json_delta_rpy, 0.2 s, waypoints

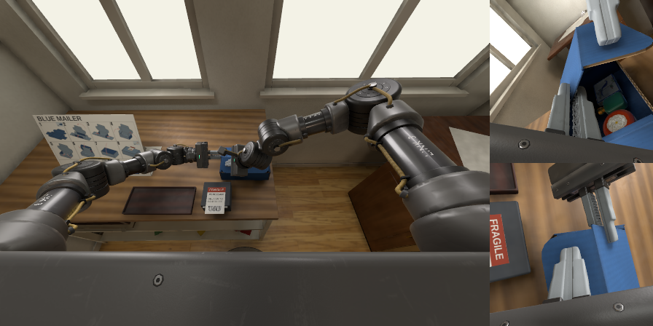R 497 69 958, 38 50 -78, 90 -1 43, 0. L 564 93 932, 8 -99 -8, -60 2 -80, 6. Base. Head 0 56. Camera 121 0 1520, 56 0 -83, 0 -100 0

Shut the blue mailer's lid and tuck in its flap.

{"right": {"position": {"x": 4.3, "y": -0.9, "z": -24.1}, "rotation": {"roll": -0.4, "pitch": 0.6, "yaw": 0.3}}, "left": {"position": {"x": 2.1, "y": 0.1, "z": 2.7}, "rotation": {"roll": -0.5, "pitch": -0.5, "yaw": 0.5}, "grip": 0.00}, "base": {"forward": 0.1, "left": 0.0, "turn_left": 0.0}}
